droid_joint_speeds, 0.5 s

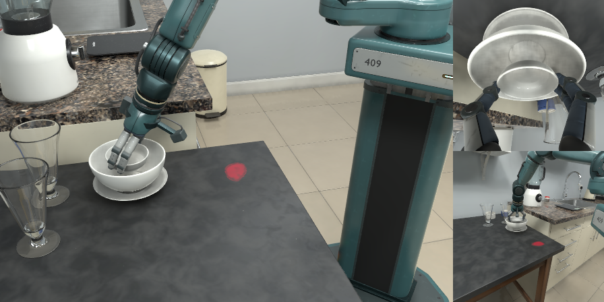R joints 58 -27 63 84 -51 22 -1, 485 -408 80, 12 -41 -90, 96 28 0, 76, tips 0 -47 122, 10 43 123, -10 44 123. Torso joints 761. Camera 1064 180 565, -73 -45 -51, -53 85 0

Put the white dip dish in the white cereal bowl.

[0.01, -0.02, 0.20, -0.13, -0.15, -0.04, 0.17, 0.42, 0.000, 0.000, 0.000, 0.000, 0.000, 0.000, 0.000, 0.000, 0.000, 0.000]
